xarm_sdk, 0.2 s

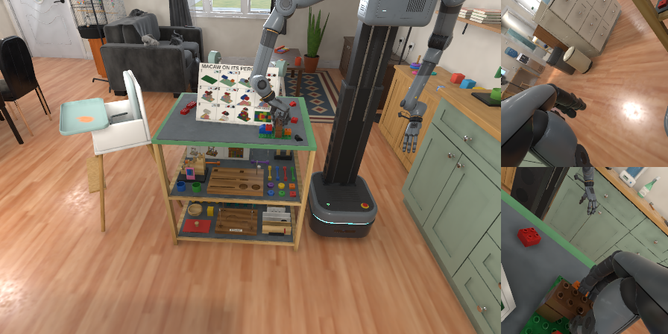R 240 -489 876, 1 0 -100, 2 100 0, 25, tips 17 24 124, 25 66 124, 6 66 124, -14 43 57. L 112 261 686, 19 14 -97, -85 52 -9, 96, tips 17 13 122, 29 -106 123, 6 -107 125, -18 -107 121. Base. Camera 1517 -606 1520, -81 -1 -59, -3 100 2
right.set_servo_cartesian([239.7, -489.4, 876.2, -179.8, 0.4, 178.7])
right.set_gripper_position(225)
right.move_thumb(16.6, 24.2, 123.6)
right.move_index(25.3, 66.2, 124.4)
right.move_middle(5.6, 66.1, 124.5)
right.move_ring(-13.5, 42.6, 56.6)
left.set_servo_cartesian([112.0, 260.8, 686.3, -174.5, 12.9, -120.4])
left.set_gripper_position(850)
left.move_thumb(16.9, 12.7, 121.9)
left.move_index(29.1, -106.0, 123.5)
left.move_middle(5.6, -107.0, 124.6)
left.move_ring(-18.0, -107.0, 121.0)
base.move(0.0, 0.0, 0.0)

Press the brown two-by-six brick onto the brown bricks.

right.set_servo_cartesian([238.7, -490.4, 873.0, -179.8, 0.4, 178.7])
right.set_gripper_position(92)
right.move_thumb(20.5, 56.0, 112.5)
right.move_index(24.3, 50.6, 119.6)
right.move_middle(5.6, 50.9, 118.3)
right.move_ring(-13.4, 42.6, 56.7)
left.set_servo_cartesian([111.7, 260.9, 686.3, -174.5, 12.9, -120.4])
left.move_middle(5.6, -106.9, 124.6)
